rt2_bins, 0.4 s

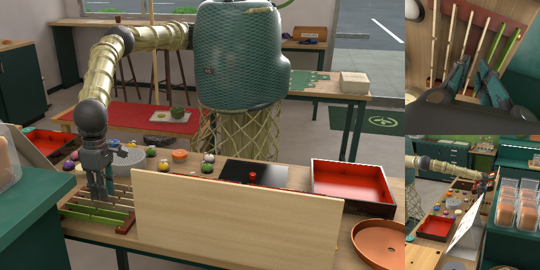R 935 182 904, 0 -1 -100, 93 38 0, 22. Base. Camera 1409 929 1460, -71 -57 -42, -62 78 -1

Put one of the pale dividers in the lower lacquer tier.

0 130 127 111 128 128 130 205 128 128 128
